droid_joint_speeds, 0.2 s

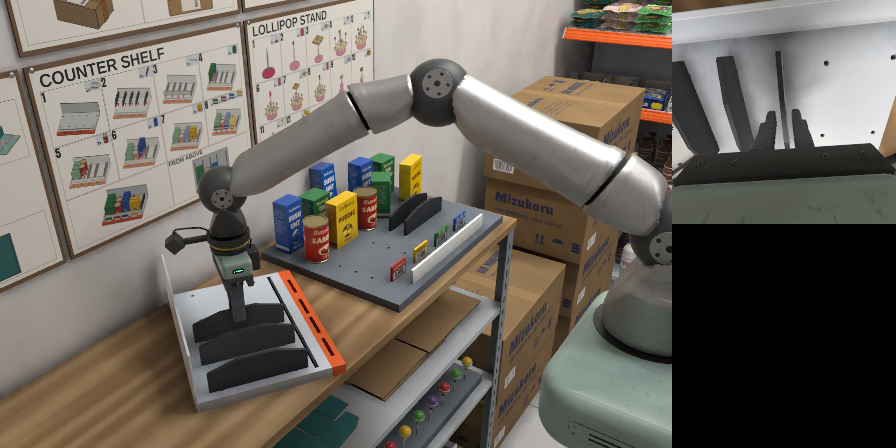R joints -6 61 37 68 -35 62 -14, 632 283 64, -1 2 -100, 85 -52 -2, 20. Torso joints 578. Base. Camera -77 885 688, 56 -69 -45, -79 -61 -3

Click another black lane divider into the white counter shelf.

[0.10, -0.24, 0.08, 0.09, 0.08, 0.11, -0.13, 0.82, 0.000, 0.000, 0.000, 0.00]
